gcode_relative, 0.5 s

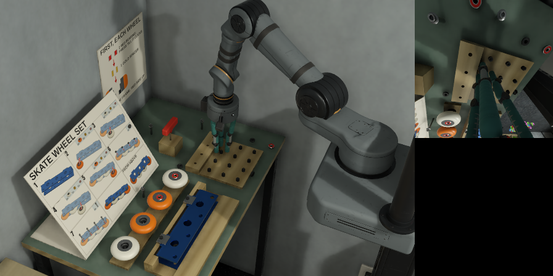R 532 -171 28, 0 0 -100, -49 -87 0, 26. Base. Camera -27 1135 1304, 32 -68 -66, -90 -43 1

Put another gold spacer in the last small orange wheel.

G91 G1 X1.5 Y-0.5 Z0.1 A0.0 B0.0 C0.0 S0.0
